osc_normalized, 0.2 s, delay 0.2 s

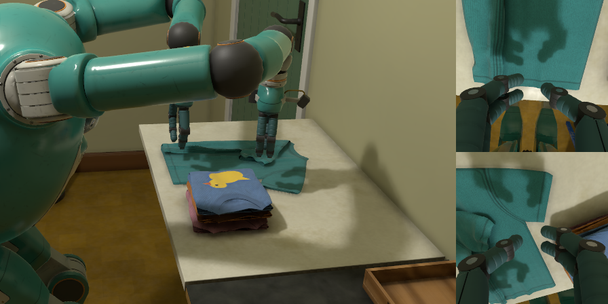R 536 -100 869, -1 0 -100, -34 -94 0, 23, tips 0 -21 146, 12 19 147, -12 19 147. L 365 8 851, 0 2 -100, 2 -100 -2, 22, tips 0 20 146, 12 -19 147, -12 -19 147. Base. Camera 135 -1285 1418, 24 88 -41, 97 -23 6

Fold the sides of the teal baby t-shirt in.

[0.073, -0.059, 0.001, 0.000, -0.007, -0.089, 0.64, 0.000, 0.000, 0.000, 0.000, 0.000, 0.000, 0.000, 0.000, 0.000, -0.005, -0.115, 0.001, 0.017, -0.003, -0.001, 0.66, 0.000, 0.000, 0.000, 0.000, 0.000, 0.000, 0.000, 0.000, 0.000, 0.000, 0.000, 0.000]
